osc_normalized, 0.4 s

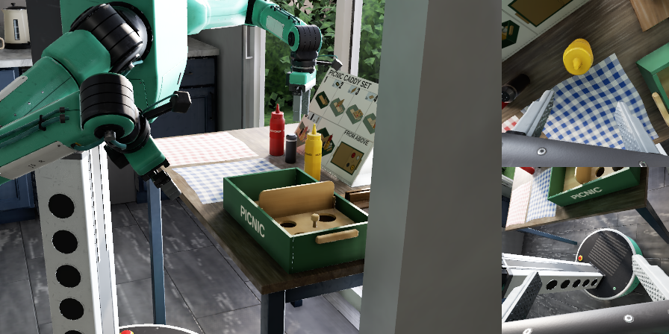R 218 -465 293, 10 74 -66, 62 -57 -54, 110. L 441 279 202, -1 0 -100, -24 -97 1, 74. Base. Camera 477 -1405 630, -10 94 -33, 99 11 1

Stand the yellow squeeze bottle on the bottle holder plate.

[0.003, 0.000, -0.001, 0.000, 0.000, 0.000, -1.00, 0.008, 0.078, -0.028, 0.002, 0.003, -0.035, -0.34, 0.000, 0.000, 0.000]
